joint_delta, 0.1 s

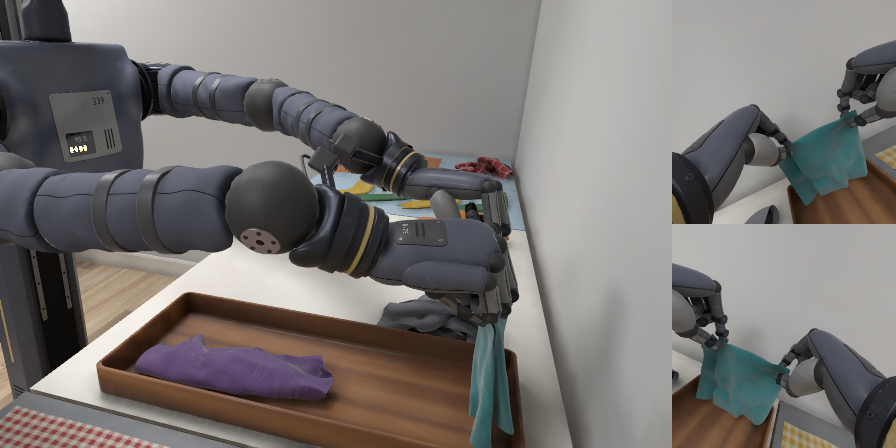R joints 78 20 -51 34 87 -34 -18, 853 -190 177, 42 40 -82, 84 17 51, 0, tips 16 38 123, 17 54 124, 7 45 63, -10 43 56, -22 42 51. L joints 90 -7 -95 32 36 -34 81, 836 -75 178, 52 -26 -81, -85 -9 -52, 0, tips 14 -39 126, 17 -53 126, 6 -45 63, -10 -43 56, -22 -42 51. Torso joints 556. Base. Camera 888 -612 401, -39 86 -34, 90 43 4

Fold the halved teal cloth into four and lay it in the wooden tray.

R505473528446529509430501t501513495i502488495m500500500r500500500l501499501 L493477499447496530487500t502478492i504522491m500501501r500500500l500500500 B500500500
